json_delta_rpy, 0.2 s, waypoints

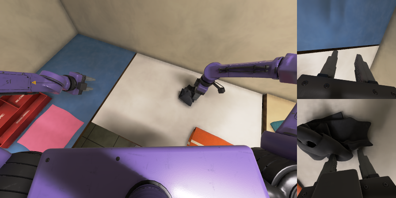R 462 -306 802, -6 4 -100, 85 -51 -7, 52. L 473 302 920, 52 -25 -82, 74 -35 58, 42. Base. Camera 111 -1 1460, 44 -1 -90, -2 -100 0

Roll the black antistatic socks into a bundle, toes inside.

{"right": {"position": {"x": -1.4, "y": 0.6, "z": -3.1}, "rotation": {"roll": -0.3, "pitch": -0.1, "yaw": -0.2}, "grip": 0.13}, "left": {"position": {"x": 0.9, "y": 0.1, "z": -0.7}, "rotation": {"roll": 0.2, "pitch": 0.1, "yaw": 0.6}}}
